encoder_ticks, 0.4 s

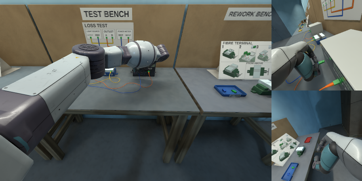R joints 148 78 -98 125 -133 75 -47, 759 -402 284, 70 33 -64, 43 -91 0, 9, tips 24 37 133, 26 79 135, 9 54 92. L joints 127 29 -99 56 -122 110 -36, 951 408 46, 19 22 -96, 46 -88 -12, 0, tips 25 -46 134, 28 -67 136, 9 -55 81. Torso joints 280. Base. Camera 254 43 446, 71 40 -58, 49 -87 0
3736,2938,937,3473,534,2904,1518,9,24,37,133,26,79,135,9,54,92,3494,2376,916,2681,658,3299,1637,0,25,-46,134,28,-67,136,9,-55,81,280,0,0,2048

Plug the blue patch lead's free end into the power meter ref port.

3736,2938,937,3472,534,2903,1518,9,24,37,133,26,79,135,9,54,92,3494,2365,910,2657,650,3290,1627,0,26,-50,133,28,-63,133,9,-55,81,280,0,0,2048
